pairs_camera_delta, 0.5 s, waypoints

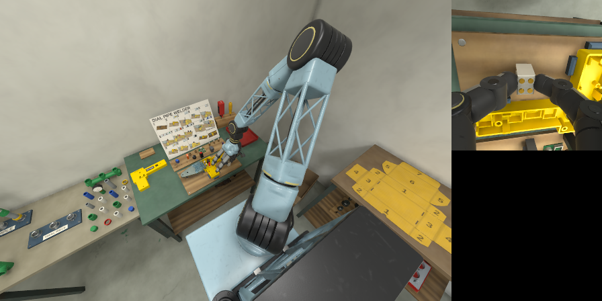R 19 70 1005, -17 71 68, -81 29 -51, 15, tips 0 -22 175, 30 108 170, 0 16 177, -30 100 174. Base. Camera 876, 0 -63 -77

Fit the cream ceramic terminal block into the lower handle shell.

position x=-70 y=-55 z=-20 rotation rx=+0.5 ry=+0.5 rz=+0.3 grip=-15 thumb thumb_x=+0 thumb_y=+9 thumb_z=-4 index index_x=+0 index_y=-8 index_z=+4 middle middle_x=+0 middle_y=-13 middle_z=-5 ring ring_x=+0 ring_y=-6 ring_z=+2 | base forward=+0 left=+0 turn_left=+0.0
